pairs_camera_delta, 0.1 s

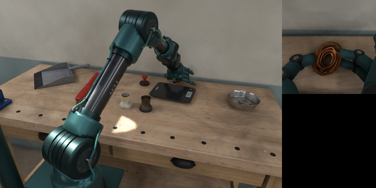R 220 -91 1289, 29 32 90, 95 2 -31, 43, tips 0 -34 131, 35 82 143, 12 25 131, -12 28 131, -35 97 134. Camera 562, 0 -88 -48

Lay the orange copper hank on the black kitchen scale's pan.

position x=-7 y=-29 z=-33 rotation rx=-0.5 ry=+2.4 rz=+0.7 grip=-15 thumb thumb_x=+0 thumb_y=+16 thumb_z=-5 index index_x=+0 index_y=-4 index_z=+2 middle middle_x=+0 middle_y=-15 middle_z=-6 ring ring_x=+0 ring_y=-14 ring_z=-6 little little_x=+0 little_y=-7 little_z=+5
